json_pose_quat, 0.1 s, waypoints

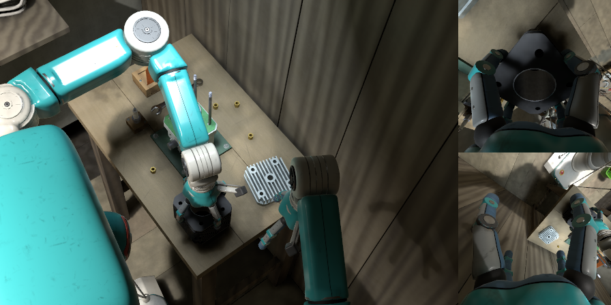R 453 -160 318, 0 0 -100, -1 100 0, 126, tips 0 -73 123, 72 0 123, 0 72 123, -72 0 123. L 358 58 88, 1 0 -100, 18 -98 0, 102, tips 0 58 124, 58 0 123, 0 -57 124, -57 0 124. Base. Camera 94 -497 1399, 26 43 -86, 89 -45 4
{"right": {"position": [0.453, -0.160, 0.318], "rotation": [0.001, 0.003, -1.000, 0.000], "gripper": 0.126, "thumb": [0.000, -0.073, 0.123], "index": [0.072, 0.000, 0.123], "middle": [0.000, 0.072, 0.123], "ring": [-0.072, 0.000, 0.123]}, "left": {"position": [0.358, 0.058, 0.088], "rotation": [0.001, 0.996, 0.090, 0.003], "gripper": 0.102, "thumb": [0.000, 0.058, 0.124], "index": [0.058, 0.000, 0.123], "middle": [0.000, -0.057, 0.124], "ring": [-0.057, 0.000, 0.124]}, "base": [0.000, 0.000, 0.000]}

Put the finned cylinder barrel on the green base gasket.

{"right": {"position": [0.454, -0.160, 0.318], "rotation": [0.000, 0.000, -1.000, 0.000]}, "left": {"position": [0.359, 0.062, 0.113], "rotation": [0.004, 0.996, 0.089, 0.000], "gripper": 0.087, "thumb": [0.000, 0.024, 0.122], "index": [0.003, 0.000, 0.110], "middle": [0.000, -0.003, 0.110], "ring": [-0.003, 0.000, 0.110]}, "base": [0.000, 0.000, 0.001]}
